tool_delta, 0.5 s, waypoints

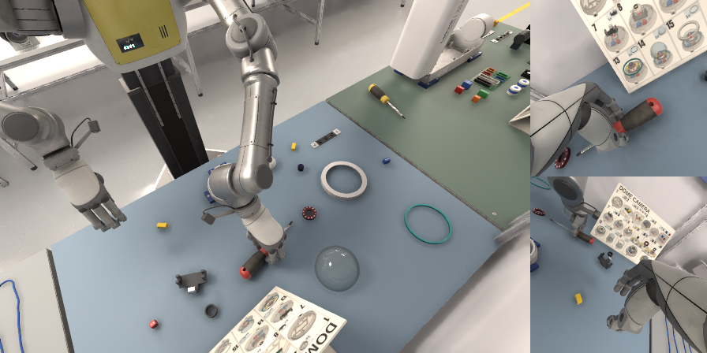R -394 562 318, 1 100 0, 58 0 -81, 47, tips 13 19 134, 25 82 136, 7 83 135, -12 83 131. L -28 687 252, -2 100 -2, -76 0 64, 21, tips 15 -30 134, 26 -67 135, 7 -67 136, -11 -46 60. Base. Camera 705, -3 81 59, 100 4 0

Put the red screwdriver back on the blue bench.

R500500500t500499500i500501500 L500503499500500500504t500502500i500497500m500499500r500501501 B500500500
